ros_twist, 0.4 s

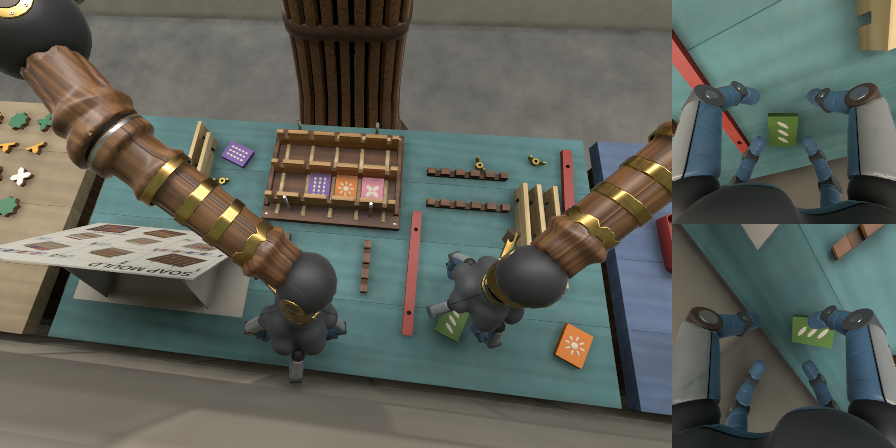R 804 -13 891, 24 -19 -95, -12 97 -22, 95, tips 0 -57 178, 58 0 178, 0 57 179, -57 0 179. L 697 331 868, 0 0 -100, -40 92 0, 95, tips 0 57 179, 58 -1 178, 0 -57 179, -57 0 179. Base. Camera 804 115 1604, -32 -9 -94, -11 99 -6

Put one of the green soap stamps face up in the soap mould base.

right_twist: {linear: {x: 0.000, y: 0.000, z: -0.020}, angular: {x: -0.01, y: 0.01, z: 0.04}}
right_gripper: {position: 0.095}
right_thumb: {thumb_x: 0.000, thumb_y: 0.000, thumb_z: 0.000}
right_index: {index_x: 0.000, index_y: 0.000, index_z: 0.000}
right_middle: {middle_x: 0.000, middle_y: 0.000, middle_z: 0.000}
right_ring: {ring_x: 0.000, ring_y: 0.000, ring_z: 0.000}
left_twist: {linear: {x: 0.001, y: 0.001, z: 0.001}, angular: {x: 0.00, y: 0.00, z: 0.00}}
left_gripper: {position: 0.094}
left_thumb: {thumb_x: 0.000, thumb_y: 0.000, thumb_z: 0.000}
left_index: {index_x: 0.000, index_y: 0.000, index_z: 0.000}
left_middle: {middle_x: 0.000, middle_y: 0.000, middle_z: 0.000}
left_ring: {ring_x: 0.000, ring_y: 0.000, ring_z: 0.000}
cmd_vel: {linear: {x: 0.000, y: 0.000}, angular: {z: 0.000}}
